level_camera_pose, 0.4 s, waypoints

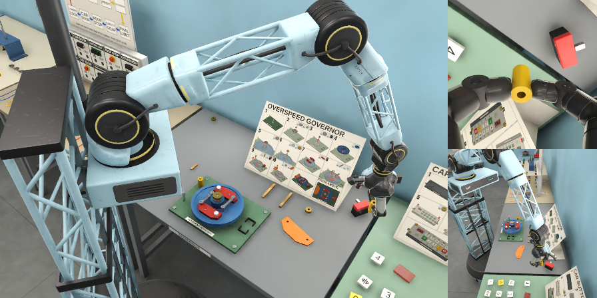R 515 1015 867, 11 99 4, 5 -5 100, 15, tips 0 -22 157, 30 96 176, 0 17 160, -30 97 176. Base. Camera 1151, 0 66 75, 100 0 0
R629754467511599504505495600015t500500500i500500500m500500500r500500500 B500500500

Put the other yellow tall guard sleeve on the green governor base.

R592749464510599504516495599001t500506497m500489495
